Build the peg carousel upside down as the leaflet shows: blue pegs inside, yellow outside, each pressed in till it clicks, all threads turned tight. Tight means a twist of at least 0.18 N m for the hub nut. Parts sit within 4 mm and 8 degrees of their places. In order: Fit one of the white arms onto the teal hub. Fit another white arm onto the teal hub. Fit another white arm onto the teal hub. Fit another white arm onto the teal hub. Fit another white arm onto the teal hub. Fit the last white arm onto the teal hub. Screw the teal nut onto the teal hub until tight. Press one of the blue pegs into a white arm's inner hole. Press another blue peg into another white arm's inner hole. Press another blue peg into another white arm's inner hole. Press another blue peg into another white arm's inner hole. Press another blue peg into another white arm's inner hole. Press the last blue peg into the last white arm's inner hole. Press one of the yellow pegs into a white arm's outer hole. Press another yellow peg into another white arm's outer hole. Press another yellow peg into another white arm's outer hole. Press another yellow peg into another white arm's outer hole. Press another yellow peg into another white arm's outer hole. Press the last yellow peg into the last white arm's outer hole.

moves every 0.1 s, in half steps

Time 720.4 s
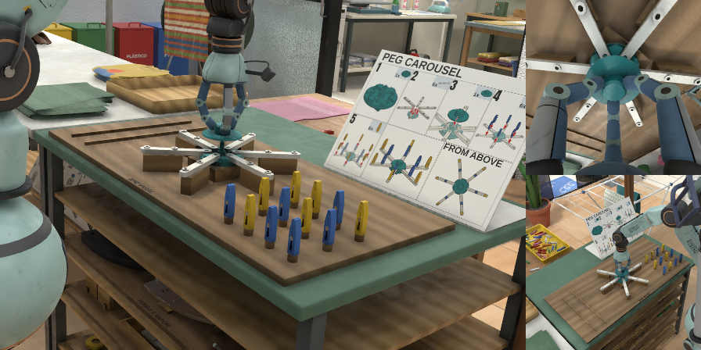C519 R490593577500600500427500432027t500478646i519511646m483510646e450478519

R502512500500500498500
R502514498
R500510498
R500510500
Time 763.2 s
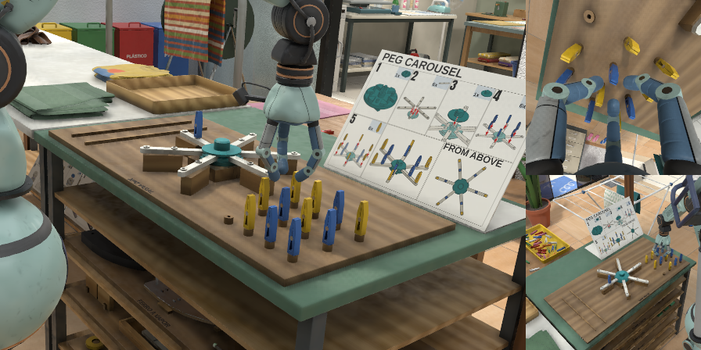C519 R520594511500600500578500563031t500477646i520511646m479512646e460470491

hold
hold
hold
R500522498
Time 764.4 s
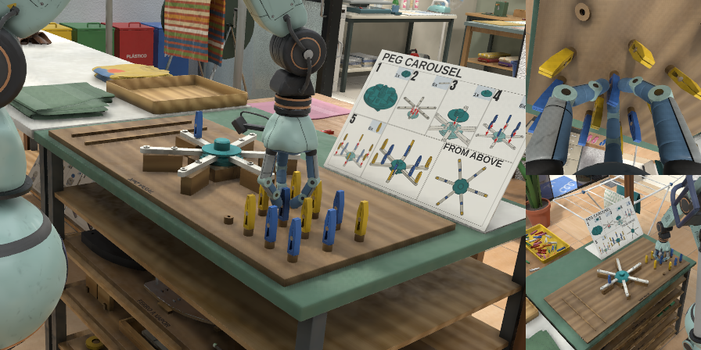C519 R520606511500600500577500564015t500486646i514508647m485508647e467475494

Rt500504500i500501500m499500500
Rt500504501i500501500m499501500
Rt500501499i496498498m504498498
Rt500503498i490494496m510495496
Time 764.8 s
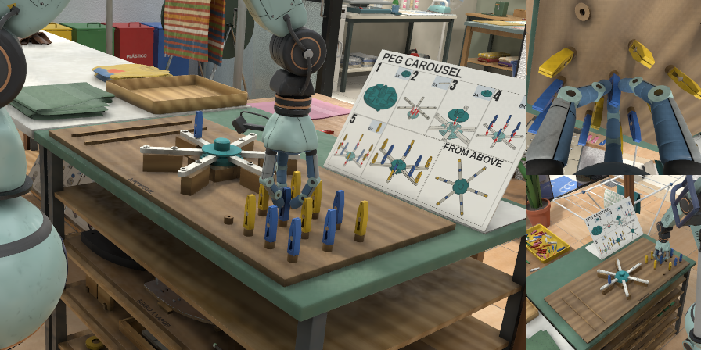C519 R520606511500600500577500564013t500488647i513508647m485508647e467475494

Rt500506496i486492493m514492493
Rt500508496i486493493m514493493
Rt500508495i487494493
Rm514495493
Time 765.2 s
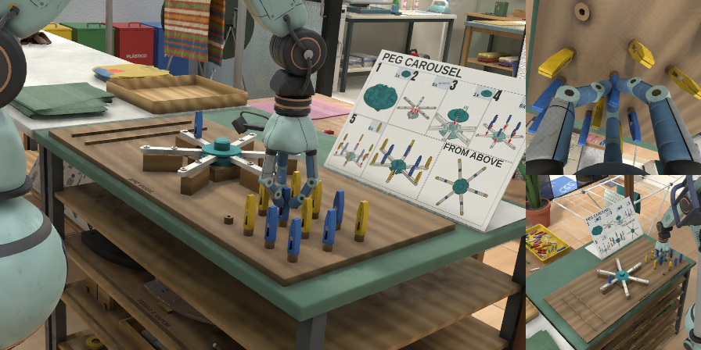C519 R520606511500600500577500564011t500489646i512506646m486507646e467475494

hold
hold
R500496500
R500480500
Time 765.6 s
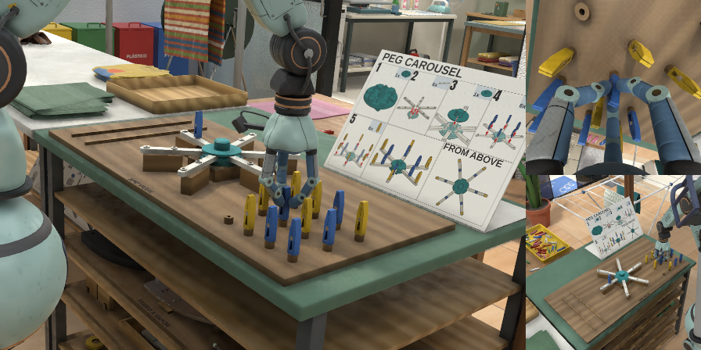C519 R521605511500600500577500564011t500489645i512506647m486507646e467475493

R498458500
R498430500500504500500
R496412510500508500500
R489424546500520502500t500507497i486495493
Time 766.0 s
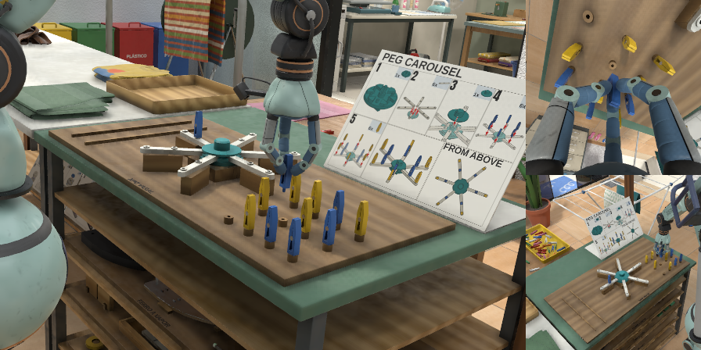C519 R520589513501600500580499560011t500489645i512506647m486507646e459469491

R480450583500532502500
R475474607500538502500
R473492615500542502500
R473500617502548500500
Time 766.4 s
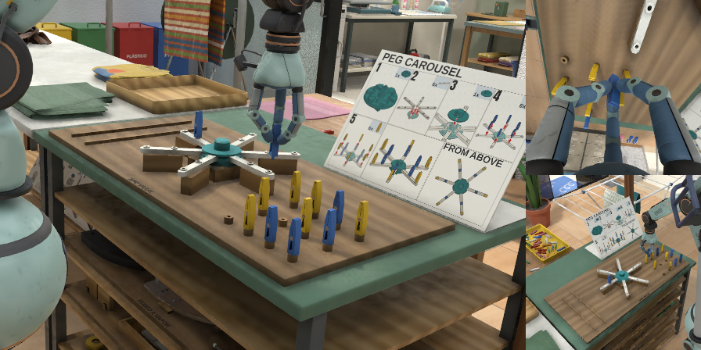C519 R515584536500600499594500533011t500489645i512506647m486507646e455469497

R473500619502550500500
R471500619502550500500
R471502617502550500500
R471502619504550500500
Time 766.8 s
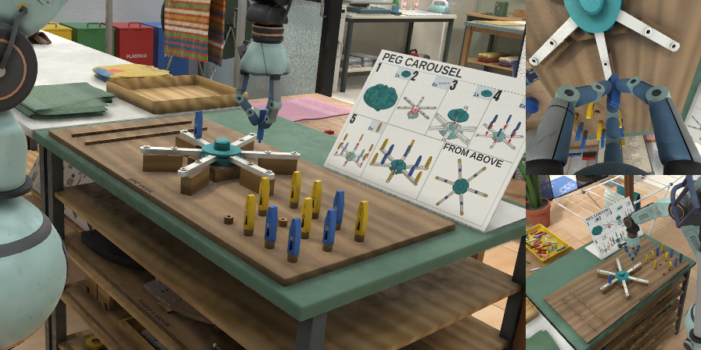C519 R508584562500600499600500496011t500489645i512506647m486507646e455474509

R473500619504546500500
R473500617502542502500
R471502615502540502500
R473506607502532500500
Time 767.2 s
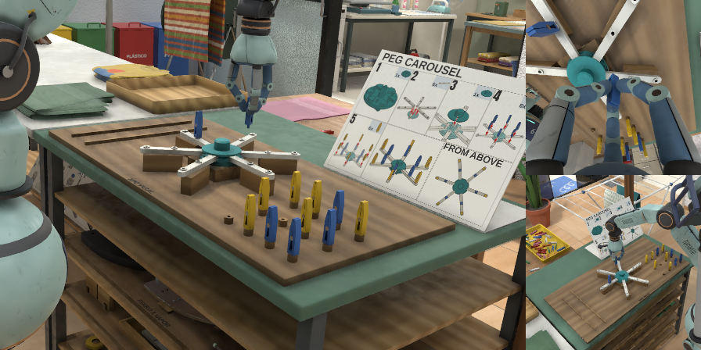C519 R502585588500600499594500466011t500489645i512506647m486507646e456484522

R477512593502520500500
R486524562502510500500i486496493m514495493
R495532530
R500522508
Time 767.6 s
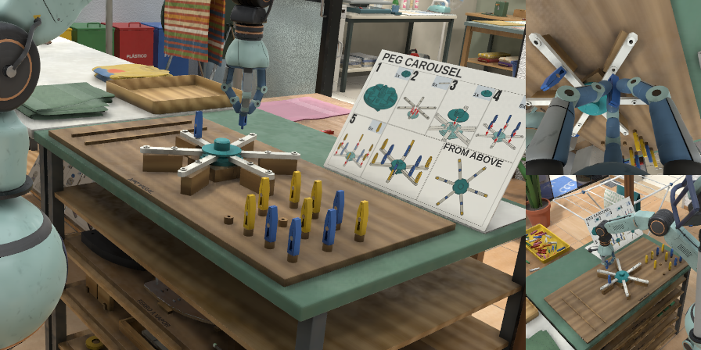C519 R500590599500600499591500459011t500489645i512506647m486507646e456493531

hold
hold
R498508504496492496500
R498518506494486494500
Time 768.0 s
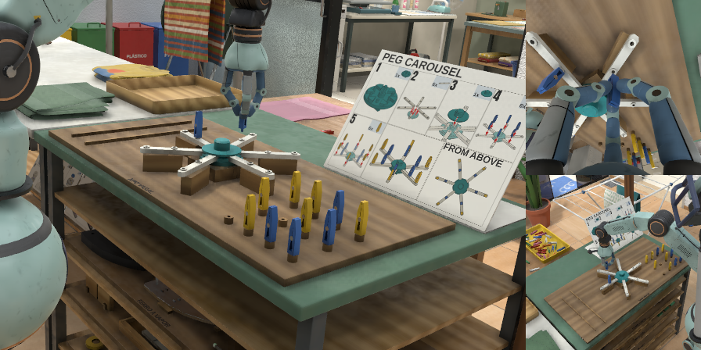C519 R500591599502600498593498463011t500489645i512506647m486507646e456494532

R498518506494490496500
R500514502498496498500
R500510500
R500506496
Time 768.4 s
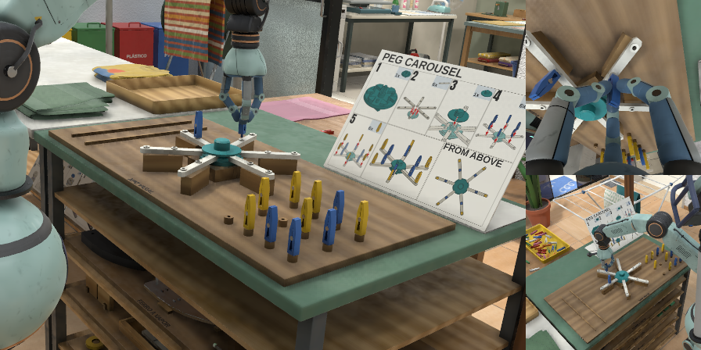C519 R500594600503600497594496466011t500489645i512506647m486507646e456496534

R500504496
R500504498
R500504500
R500506500
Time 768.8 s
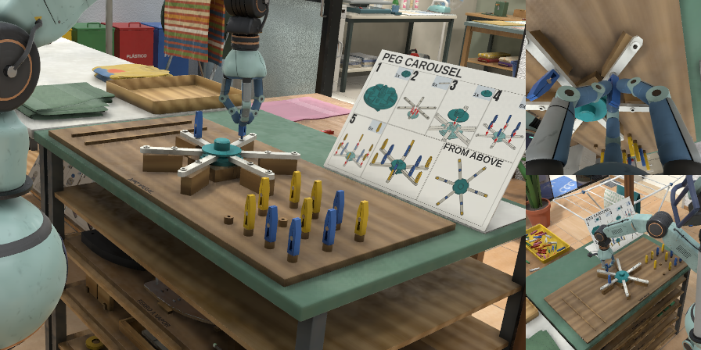C519 R500595599503600497594496466010t500489645i512507647m486507646e456495534

Rt500506497i485496492m515496493
hold
hold
R500506502t500510495i480493489m521493489
R500512502498500498500t500512494i478492487m523492487
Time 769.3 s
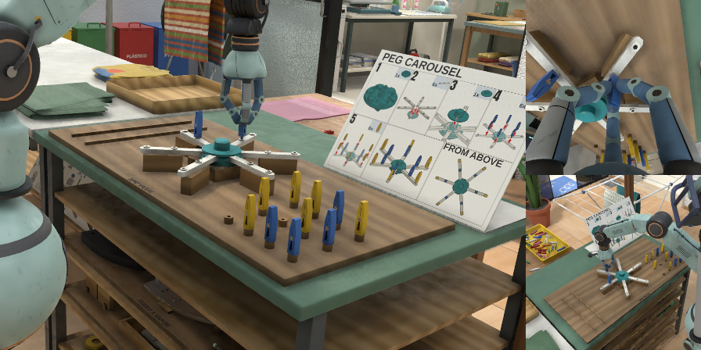C519 R500595599503600497594496466010t500490645i512507646m487507646e456496534

R500514500m523491487
R498516500i477491486m522491487
R500518500i478491486
R500520500
